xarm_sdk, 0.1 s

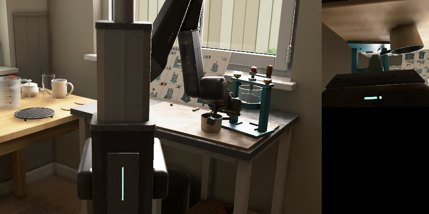R 233 -408 90, 62 -50 -60, 63 78 0, 0. Base. Camera -1136 -4 505, 96 -9 -27, -9 -100 3
arm.set_servo_cartesian([232.8, -408.1, 90.3, 179.9, 52.8, 140.8])
arm.set_gripper_position(0)
base.move(0.0, 0.0, 0.0)

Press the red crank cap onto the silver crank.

arm.set_servo_cartesian([228.6, -412.5, 127.9, 179.8, 52.8, 141.7])
arm.set_gripper_position(309)
base.move(0.0, -0.1, 0.0)
